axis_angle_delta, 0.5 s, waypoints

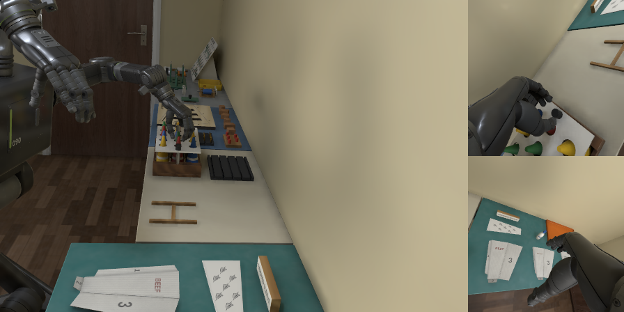R 400 -320 435, 0 0 -100, 99 -15 0, 96, tips 15 -12 123, 21 106 124, 4 106 125, -13 107 122, -28 104 102. L 429 363 154, 5 -1 -100, -98 18 -5, 30, tips 15 -24 125, 24 -69 126, 7 -69 125, -10 -40 66, -21 -39 59. Base. Camera 819 -1018 680, -12 92 -38, 98 17 10

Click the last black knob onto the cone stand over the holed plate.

left position: -2.5 2.7 8.3; rotation: 0.00 1.00 -0.07 0.1; gripper: 5.0; thumb: 0.0 0.9 -0.1; index: 0.0 -1.0 -0.1; middle: 0.0 -1.0 0.0; ring: 0.0 0.0 0.0; little: 0.0 0.0 0.0
